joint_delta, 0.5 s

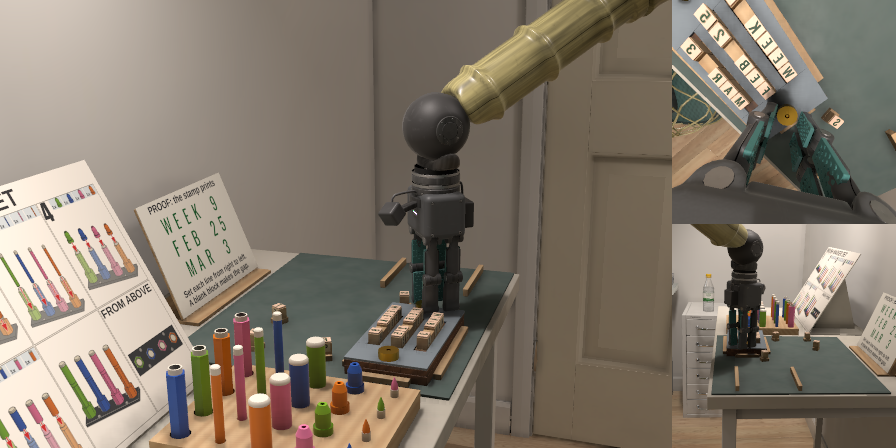R joints 114 18 56 109 -74 -60 5, 649 49 829, -1 0 -100, 96 -27 -1, 29. Torso joints 560. Camera -220 688 1236, 84 -47 -27, -49 -87 -3

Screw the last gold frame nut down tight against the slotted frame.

R516505511503518485493500 T499
